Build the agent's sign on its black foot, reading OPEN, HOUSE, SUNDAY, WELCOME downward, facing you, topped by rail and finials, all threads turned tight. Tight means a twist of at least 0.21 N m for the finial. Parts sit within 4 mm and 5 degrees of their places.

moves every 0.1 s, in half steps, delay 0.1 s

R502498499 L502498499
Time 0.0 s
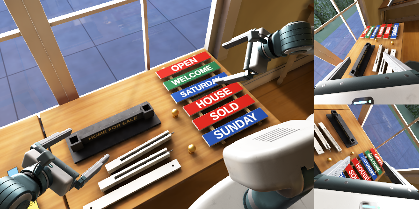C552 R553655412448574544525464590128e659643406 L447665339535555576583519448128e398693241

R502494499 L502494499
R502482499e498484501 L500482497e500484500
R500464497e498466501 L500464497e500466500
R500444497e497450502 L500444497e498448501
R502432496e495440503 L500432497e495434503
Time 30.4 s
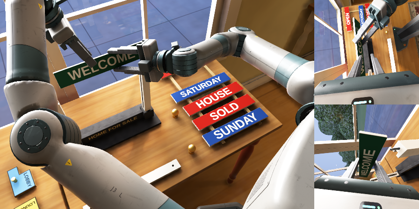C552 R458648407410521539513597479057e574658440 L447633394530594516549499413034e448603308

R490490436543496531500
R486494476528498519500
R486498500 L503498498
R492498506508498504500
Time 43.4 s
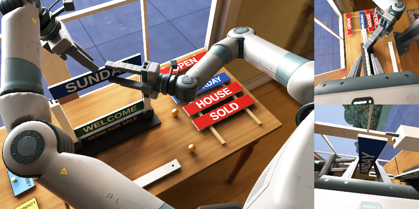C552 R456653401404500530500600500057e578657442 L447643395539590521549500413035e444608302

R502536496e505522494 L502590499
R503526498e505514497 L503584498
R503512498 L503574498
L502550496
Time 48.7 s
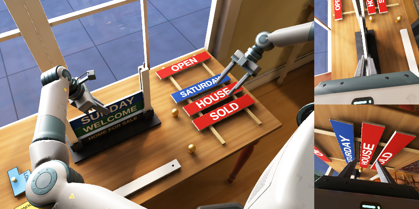C552 R574723443441573466551501414073e677628431 L447700395539590521549500413009e441641298

hold
R503498500
hold
hold
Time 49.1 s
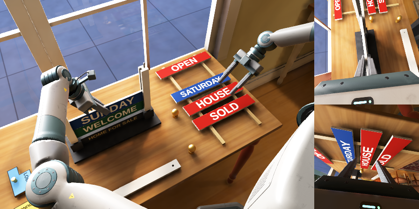C552 R575723444441573466550500413073e677628430 L447700395539590521549500413009e441641298

R495512496499500498500 L500502497500500500526
R490526492
R483542490
R482548488 L500492497
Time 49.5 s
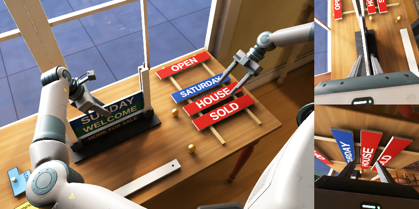C552 R574726444441573466550500413073e675629432 L447701395539590521549499413035e441641298

R483548490 L502468496
R486542490 L502436496
R491528494 L500398497502500499500
R497514495500500500460 L500368497502500496500
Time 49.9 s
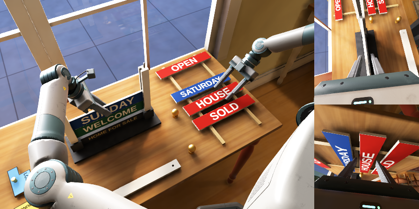C552 R571733443441573465550499413073e671632435 L447696395539590521549500413035e441637297

R499504496502500499460 L499344496504500495500
R500498497502500499460 L502330496504500492500
R500498497500500500490 L502324496506500491500
R500494497500500500490 L502322496505500489500
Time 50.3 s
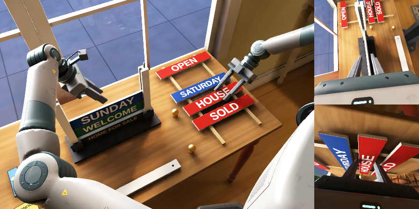C552 R571734442441573466550499413057e670632435 L447672395541588523549500413035e440625298

R498472497500500500490 L502324496505500489500
R489446491503498500500 L504328495505500489500
R457432474504492502500 L504352495504500492500
R422432455506486505500 L504384495504500495500
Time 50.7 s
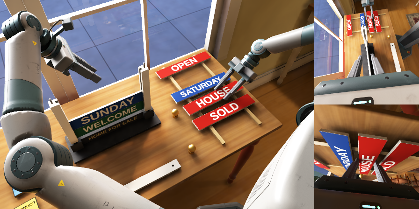C552 R570730442441573466550500414057e672631434 L447644395546585525549499413035e443611301

R388446434507480507500e445508536 L502428496
R367458422511476509500e420512546 L500464497
R360468412512476511500e406512551
R361470407515476514500e398512550 L499494496502500499500
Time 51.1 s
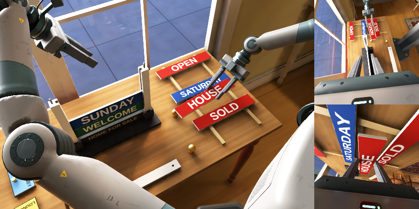C552 R553722432443573463559506420057e662632440 L448633395547584526549500413035e445606302

R364470400516478516500e391512547
R366468396517478517500e385510544
R366466393518480519500e375506541
R368464392518482522500
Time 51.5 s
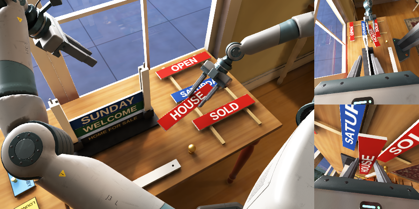C552 R529718415442572462569519430057e645633447 L447632395548584527549500413035e444606302

R374460393519486523500
R379456394520488525500e383522521
R382452397521490527500e393550511
R380446399523494530500
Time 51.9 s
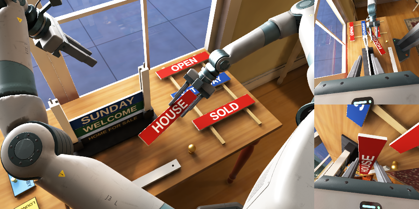C552 R511713401437569465571533437057e627636451 L447633395548584527549500413035e444606302

R378438403526498533500
R374426408528502536500
R374412418533508540500
R375398429537512542500
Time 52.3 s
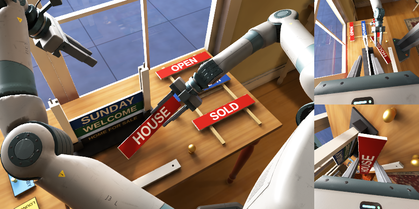C552 R492704386427563473565552445057e609649450 L447632395548584527549500413035e444606302

R378380449541518545500
R386364470543524548500e359544462
R400352500549528549500
R415346525552530549500
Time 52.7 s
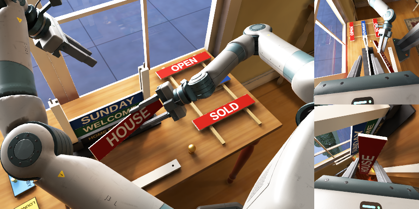C552 R473686378412548493545577455057e587657444 L447633395548584527549500413035e444606302

R432346550556530549500
R449350567559528546500e442480487
R462360575560526544500
R472374576556524539500
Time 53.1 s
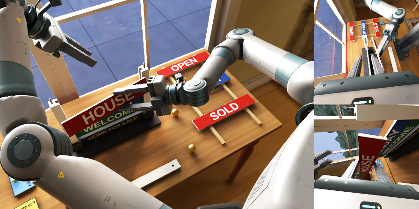C552 R462662386404522518517596476057e576655442 L447633395548584527549500413035e444606302

R475406569542518529500
R474440564528512519500
R480470548
R489488530
